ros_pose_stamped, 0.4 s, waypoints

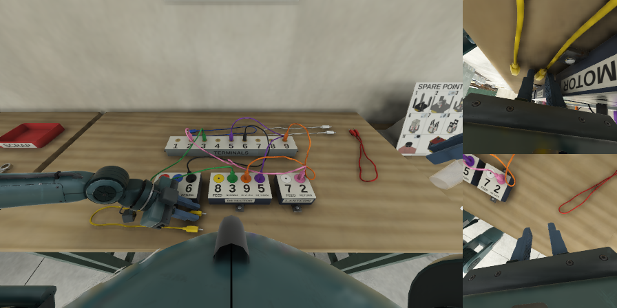R 325 -413 216, 27 23 -93, 66 -75 0, 30. L 293 103 16, 4 -70 -72, 100 5 1, 20. Base. Head 0 46. Camera 109 0 433, 70 0 -72, 0 -100 0
right_pose: {position: {x: 0.3251, y: -0.4133, z: 0.2157}, orientation: {x: -0.919, y: -0.349, z: -0.169, w: 0.063}}
right_gripper: {position: 0.0295}
left_pose: {position: {x: 0.2926, y: 0.1034, z: 0.0156}, orientation: {x: 0.641, y: 0.669, z: -0.256, w: 0.275}}
left_gripper: {position: 0.0205}
base: {forward: 0.0000, left: 0.0000, turn_left: 0.000}
head: {pan: 0.000, tilt: 0.798}

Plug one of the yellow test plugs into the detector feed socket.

right_pose: {position: {x: 0.3257, y: -0.4134, z: 0.2159}, orientation: {x: -0.919, y: -0.349, z: -0.169, w: 0.063}}
left_pose: {position: {x: 0.2926, y: 0.1043, z: 0.0147}, orientation: {x: 0.642, y: 0.670, z: -0.254, w: 0.273}}
left_gripper: {position: 0.0005}
base: {forward: 0.0001, left: -0.0002, turn_left: 0.000}
head: {pan: 0.002, tilt: 0.797}
